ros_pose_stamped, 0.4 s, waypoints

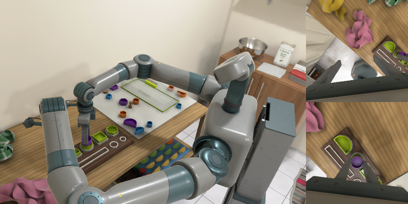R 638 74 87, 0 0 -100, 40 -91 0, 47. L 553 369 226, -1 0 -100, 48 -88 0, 128. Base. Camera 86 917 1023, 23 -78 -58, -93 -36 11
right_pose: {position: {x: 0.6376, y: 0.0739, z: 0.0873}, orientation: {x: 0.978, y: 0.207, z: -0.001, w: 0.001}}
right_gripper: {position: 0.0468}
left_pose: {position: {x: 0.5531, y: 0.3692, z: 0.2258}, orientation: {x: 0.969, y: 0.246, z: -0.003, w: 0.000}}
left_gripper: {position: 0.1280}
base: {forward: 0.0000, left: 0.0000, turn_left: 0.000}

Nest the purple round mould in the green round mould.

right_pose: {position: {x: 0.6384, y: 0.0732, z: 0.0734}, orientation: {x: 0.978, y: 0.207, z: -0.001, w: 0.001}}
right_gripper: {position: 0.0368}
left_pose: {position: {x: 0.5531, y: 0.3692, z: 0.2257}, orientation: {x: 0.969, y: 0.246, z: -0.003, w: 0.000}}
base: {forward: 0.0001, left: 0.0000, turn_left: 0.000}
